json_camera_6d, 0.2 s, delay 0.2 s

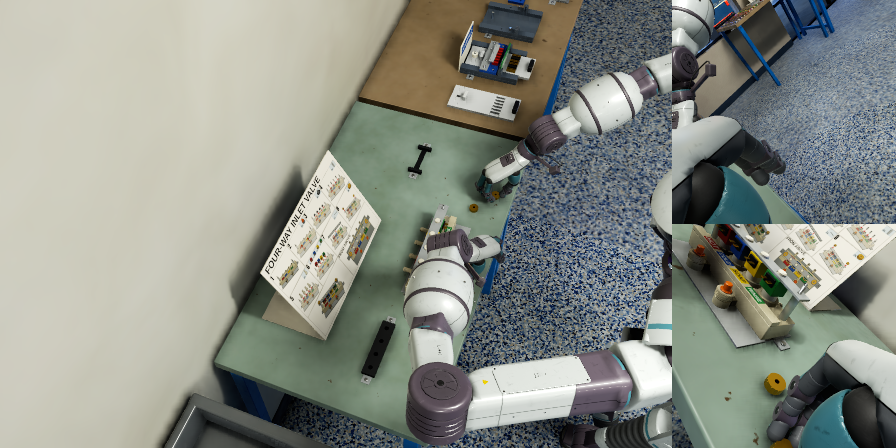R 477 -90 2169, 3 56 83, -99 13 -5, 16, tips 22 39 153, 34 73 154, 9 77 154. L 373 126 1889, 7 57 82, -72 60 -35, 119, tips 22 14 152, 34 -130 154, 9 -130 155. Base. Camera 1772, -7 -57 -82
{"right": {"position": [0.477, -0.090, 2.169], "rotation": [0.132, 0.816, -0.563, -0.991, 0.128, -0.047], "gripper": 0.016, "thumb": [0.022, 0.039, 0.153], "index": [0.034, 0.073, 0.154], "middle": [0.009, 0.077, 0.154]}, "left": {"position": [0.373, 0.126, 1.889], "rotation": [0.693, 0.564, -0.449, -0.718, 0.599, -0.355], "gripper": 0.119, "thumb": [0.022, 0.014, 0.152], "index": [0.034, -0.130, 0.154], "middle": [0.009, -0.130, 0.155]}, "base": [0.000, 0.000, 0.000]}

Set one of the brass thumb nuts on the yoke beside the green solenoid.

{"right": {"position": [0.462, -0.106, 2.134], "rotation": [0.215, 0.801, -0.559, -0.976, 0.195, -0.096], "gripper": 0.000, "thumb": [0.023, 0.055, 0.148], "index": [0.032, 0.067, 0.152], "middle": [0.009, 0.069, 0.151]}, "left": {"position": [0.373, 0.126, 1.889], "rotation": [0.692, 0.564, -0.449, -0.718, 0.599, -0.355], "gripper": 0.119, "thumb": [0.022, 0.013, 0.152], "index": [0.034, -0.129, 0.154], "middle": [0.009, -0.130, 0.154]}, "base": [0.000, 0.000, 0.000]}
